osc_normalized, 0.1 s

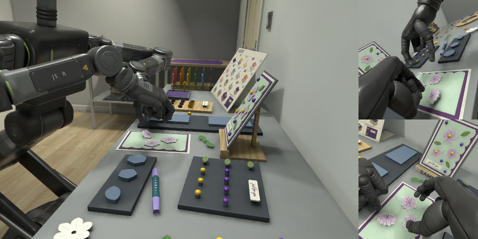R 497 -123 87, -9 37 -92, 92 39 6, 50, tips 15 14 125, 24 79 125, 7 80 125, -10 40 66, -21 39 59. L 450 -51 60, 27 -44 -86, -69 53 -49, 0, tips 21 -44 80, 18 -46 124, 7 -44 75, -10 -40 66, -22 -39 60. Base. Camera 763 -785 325, -26 91 -32, 96 28 3

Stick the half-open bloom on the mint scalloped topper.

[0.000, 0.000, 0.000, 0.000, 0.000, 0.000, -0.05, 0.000, 0.000, 0.000, 0.000, 0.000, 0.000, 0.000, 0.000, 0.000, 0.000, 0.000, 0.000, 0.000, 0.000, 0.000, -0.002, -0.011, -0.006, 0.000, 0.000, 0.000, 1.00, 0.000, 0.000, 0.000, 0.000, 0.000, 0.000, 0.000, 0.000, 0.000, 0.000, 0.000, 0.000, 0.000, 0.000, 0.000, 0.000, 0.000, 0.000]
